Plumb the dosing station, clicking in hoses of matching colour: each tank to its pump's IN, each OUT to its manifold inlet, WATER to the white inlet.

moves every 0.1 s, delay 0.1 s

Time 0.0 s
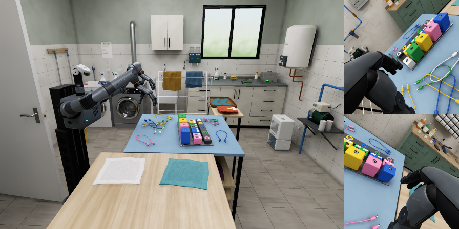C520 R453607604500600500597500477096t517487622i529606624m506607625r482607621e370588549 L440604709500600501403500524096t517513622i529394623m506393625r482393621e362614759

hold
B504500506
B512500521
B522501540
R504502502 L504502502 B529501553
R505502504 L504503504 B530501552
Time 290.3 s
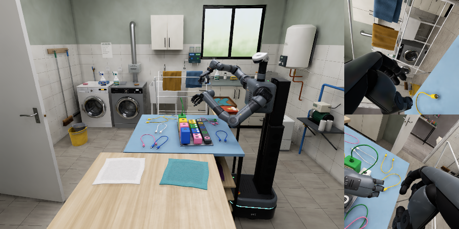C520 R573599737503599486400504507014t517526607i526567609m506544575r487540566e666574799 L552643716437576516504524403036t517479623i526427624m506427624r485427621e617648615

L493505494494500500500t500502500i500498500m500498500r500498500
L489508487490500500500
L485511482486500500500t500503500i500498500m500498500r500498500
L483514480483500499500
L481514480482500499500t500502500i500498500m500498500r500498500
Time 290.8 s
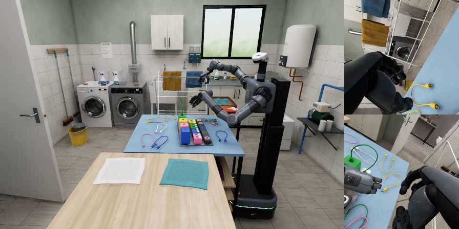C520 R573600738503599485400504507014t517526607i526567609m506544575r487540566e666574799 L547647710437578505504510401040t517481623i526425624m506425625r485425621e614644614

L481514480482500499500
L482514481483500499500
L486511485487500500500
L491507490491500500500
L496504495
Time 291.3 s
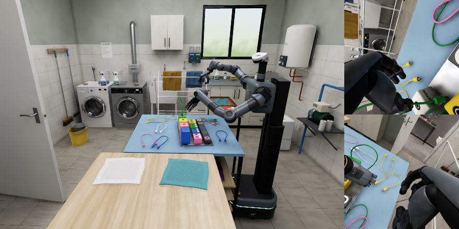C520 R573600738503599485400504508014t517526607i526567609m506544575r487540566e666574799 L537654699439577481504479402043t517483623i526423624m506423625r485423621e608636614

hold
L501500500500500500500
hold
hold
hold
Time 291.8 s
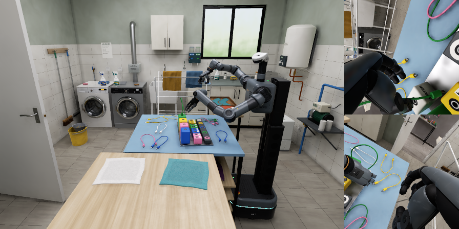C520 R573600738503599485400504507014t517526607i526567609m506544575r487540566e666574799 L536655698439576478504475403043t517483623i526423624m506423625r485423621e607635614

L491502499
L482503497
L479504497
L480504497
L485502498
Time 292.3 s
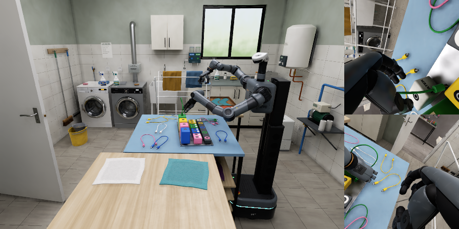C520 R573600738503599485400504507014t517526607i526567609m506544575r487540566e666574799 L529657697439576478504475403043t517483623i526423624m506423625r485423621e606633616

L491500499
L496500500
hold
hold
Lt500497500i500502500m500503500r500503500
Lt500495500i500504500m500505500r500505500
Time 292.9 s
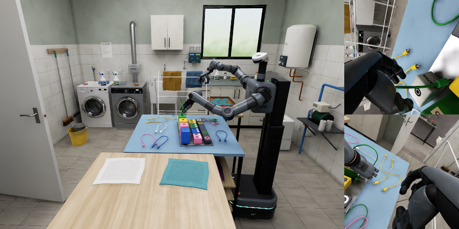C520 R573600738503599485400504507014t517526607i526567609m506544575r487540566e666574799 L526657696439576478504475403043t517483623i526423624m506423625r485423621e605632617

Li500504500m500505500r500505500
Lt500496500i500504500m500505500r500505500
Lt500497500i500504500m500505500r500504500
Lt500497500i500504500
Lt500499500i500501500m500501500r500502500
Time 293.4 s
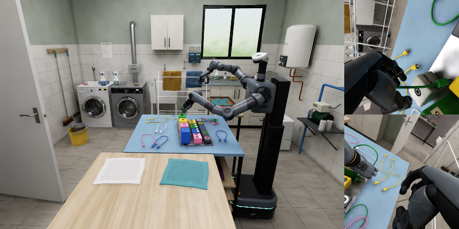C520 R573600738503599485400504507014t517526607i526567609m506544575r487540566e666574799 L526657696439576478504475403030t517477623i526429624m506431625r485430621e605632617

Lt501492498i500504499m500502499
Lt501500500i500499500m500501500
Lt500494499i500503500m500502500
Lt499502501i500500501r500503500
Lt499498501i500503500m500505500r500505500
Lt500499501i500504500r500506500
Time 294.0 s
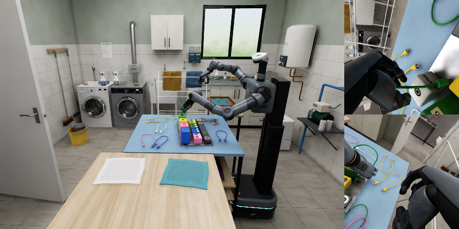C520 R573600738503599485400504507014t517526607i526567609m506544575r487540566e666574799 L526657696439576478504475403022t517472623i525432624m506434624r486432621e605632617

Lt500496500i500505500m500505500r500506500
Lt500496500i500504500m500505500r501506500
Lt500496500i500504500m500505500r501506500
Lt500496500i500505500m500505500r501506500
Lt500496500m500505500r501506500
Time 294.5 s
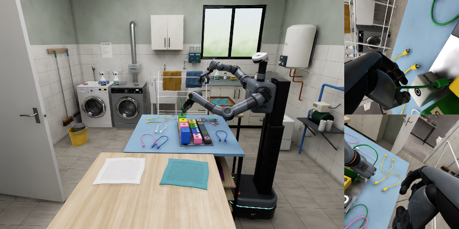C520 R573600738503599485400504507014t517526607i526567609m506544575r487540566e666574799 L526657696439576478504475403011t517468624i525439625m506442624r487443621e605632617

Lt500496500i500505500m500505500r500505500
Lt500496500i500505500m500505500
Lt500495500i500505500
Lt500495500i500505500
L500499500t500495500i500504500m500501500
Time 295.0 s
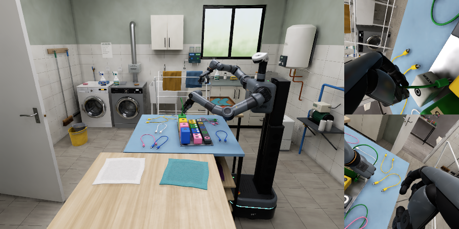C520 R573600738503599485400504507014t517526607i526567609m506544575r487540566e666574799 L526657696439576478504475403000t517462624i524446625m506449625r487448621e605632617

L501498500t500495500i499506499m500504500r500504500
L502496501t500493500
L505494502501500501500t500493499i500504499m500501500
L508493502503501502500t501486496i499509497m500503499
L512494502506501503500t502479492i499515495m500506497
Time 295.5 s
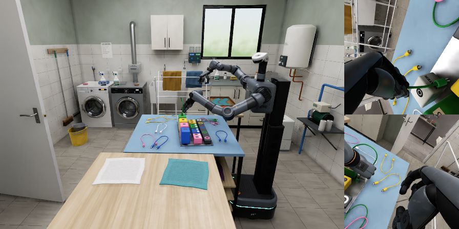C520 R573600738503599485400504507014t517526607i526567609m506544575r487540566e666574799 L527655697438576479504476403000t517460625i524446626m506451625r487452621e605632617

L515495502508501504500t503475489i499517493m500507496
L517497501509502506500t503476490
L517499501511502507500t503475490m500506497
L517500501511502507500
L516500501510502506500
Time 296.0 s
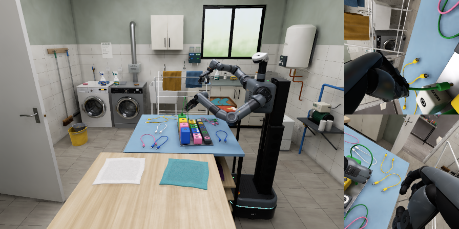C520 R573600738503599485400504507014t517526607i526567609m506544575r487540566e666574799 L535653699430571494502493400000t517460625i524449625m506454624r487452621e611640609

L512500501507502504500
L508500501505501503500
L504500501
hold
hold
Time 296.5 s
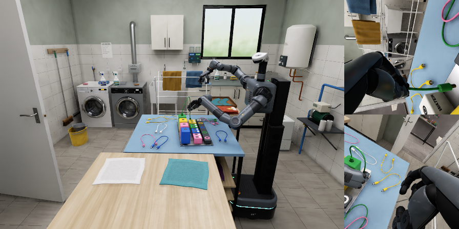C520 R573600738503599485400504507014t517526607i526567609m506544575r487540566e666574799 L540653700426567502500503400000t517460625i524449625m506455623r487452621e618646605

L500501501
L501502503
L502503506
L502504507
L501505505
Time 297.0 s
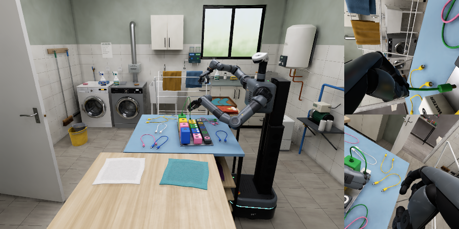C520 R573600737503599485400504507014t517526607i526567609m506544575r487540566e666574799 L540654702426567502500503400000t517460625i524449625m506455623r487452621e618647606

L501506503
L501505501
L500504500
L500503500
Lm500502498
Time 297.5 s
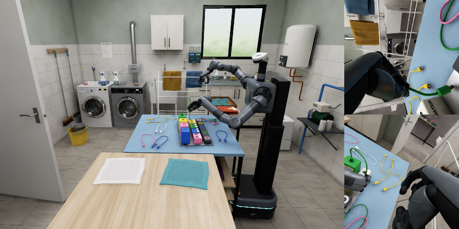C520 R573600737503599485400504507014t517526607i526567609m506544575r487540566e666574799 L541656703426567502500503400000t517460625i524449625m506455623r487452621e618647607

Lt502484494i499507497m500496500r500495500
Lt500501498i501491501m500485502r499488500
Lt500513499i502484500m500481502r499484500
Lt500517499i502481500m500485501r499483500
Lt500515500i501488499m500489500r499490500
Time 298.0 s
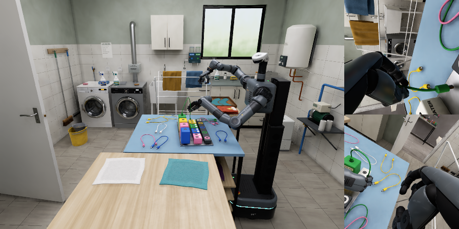C520 R573600738503599485400504507014t517526607i526567609m506544575r487540566e666574799 L541657703426567502500503400009t517465623i525439625m506440625r486439621e619648607

Lt500506500i500496499
hold
Li500501500
hold
hold
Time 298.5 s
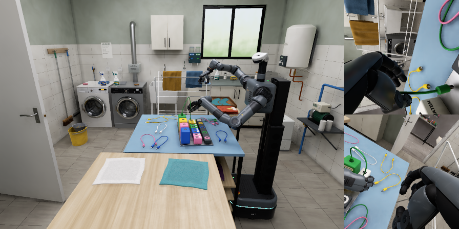C520 R573600738503599485400504507014t517526607i526567609m506544575r487540566e666574799 L541657703426567502500503400027t517475623i525431624m506432624r486432621e619648607

L500503498502501499500
L500506496503501498500r500499500
L499511494505500496500
L499514492506500495500m500499500
L500516491507500495500
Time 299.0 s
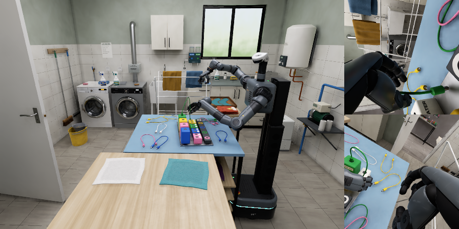C520 R573600738503599485400504507014t517526607i526567609m506544575r487540566e666574799 L541661701429570507500509400027t517475624i525432625m506432624r485431621e620649605

L500516491507500495500t500501500i500499500
L499517491507501494500
L499516492506501495500
L499513493505500496500
L500510494504500497500
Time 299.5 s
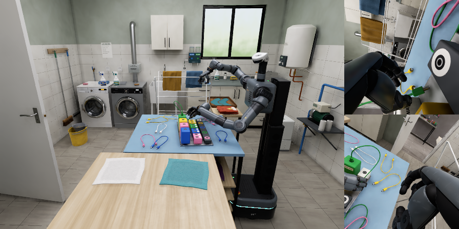C520 R573600737503599485400504507014t517526607i526567609m506544575r487540566e666574799 L541669697436575516500521402028t517476624i526431625m506431625r485431621e626653602

L500505497
hold
hold
hold
hold
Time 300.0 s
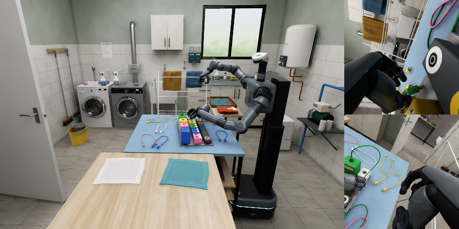C520 R573600738503599485400504508014t517526607i526567609m506544575r487540566e666574799 L541671696438576518500524403028t517475623i526431625m506431625r485431621e627654602

hold
hold
hold
hold
L500500500500500499500m500499500r500499500
